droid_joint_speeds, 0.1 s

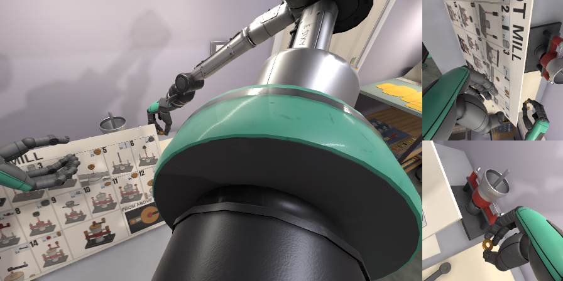R joints 22 127 -58 113 129 -11 -16, 347 -548 176, 3 -2 -100, 99 -12 4, 13, tips 13 30 125, 24 60 126, 6 57 125, -10 43 56, -22 42 51. L joints 82 -4 -75 66 103 -68 140, 419 -286 283, -27 -95 -17, 1 -18 98, 30, tips 15 -24 124, 21 -69 126, 4 -69 125, -12 -70 122, -28 -72 109. Torso joints 336. Base. Head -73 38. Camera 44 -83 565, 20 -76 -62, -96 -29 4

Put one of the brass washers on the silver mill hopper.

[-1.44, 0.19, 1.07, -0.60, 0.49, 0.23, 0.51, 1.00, 0.000, 0.000, 0.000, 0.000, 0.000, 0.000, 0.000, 0.000, 0.000, 0.000, 0.000, 0.000, 0.000, 0.000, 0.000, -0.02, 0.00, 0.00, -0.01, 0.00, 0.01, -0.01, 0.69, 0.000, 0.000, 0.000, 0.000, 0.000, 0.000, 0.000, 0.000, 0.000, 0.000, 0.000, 0.000, 0.000, 0.000, 0.000, 0.006, 0.000, 0.000, 0.00, 0.00, 0.00]
